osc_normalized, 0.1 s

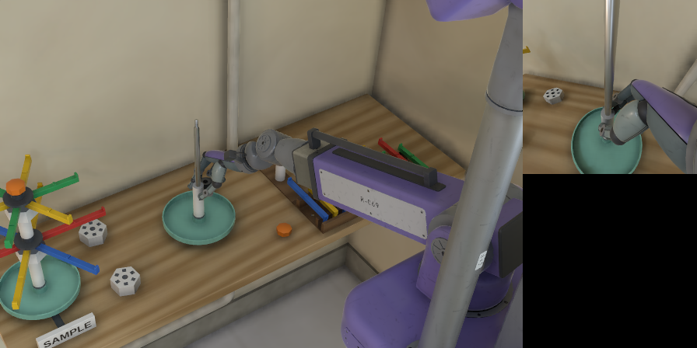R 662 175 108, 4 57 -82, 100 -7 0, 22, tips 15 28 122, 24 65 123, 6 67 123, -9 31 79, -18 32 70. Base. Camera -457 808 1297, 61 -44 -66, -56 -83 3

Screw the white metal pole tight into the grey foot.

[0.000, 0.000, 0.000, 0.000, 0.000, 0.000, 0.89, 0.009, 0.084, -0.032, -0.008, -0.046, -0.013, 0.000, -0.017, -0.019, 0.000, -0.002, -0.013, 0.002, 0.000, -0.008, 0.000, 0.000, 0.000]
